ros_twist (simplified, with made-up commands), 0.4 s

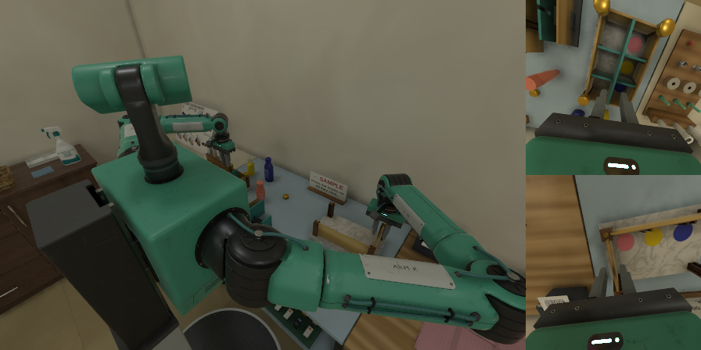R 585 -320 106, 0 0 -100, -9 100 0, 24. L 478 400 169, -2 0 -100, -8 100 0, 24. Base. Camera -91 -458 772, 57 60 -56, 70 -71 -6

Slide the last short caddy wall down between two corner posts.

right_twist: {linear: {x: -0.008, y: -0.014, z: 0.184}, angular: {x: 0.00, y: -0.01, z: -0.07}}
right_gripper: {position: 0.024}
left_twist: {linear: {x: -0.127, y: -0.172, z: -0.055}, angular: {x: -0.01, y: 0.34, z: -0.10}}
left_gripper: {position: 0.024}
cmd_vel: {linear: {x: 0.000, y: 0.000}, angular: {z: 0.000}}
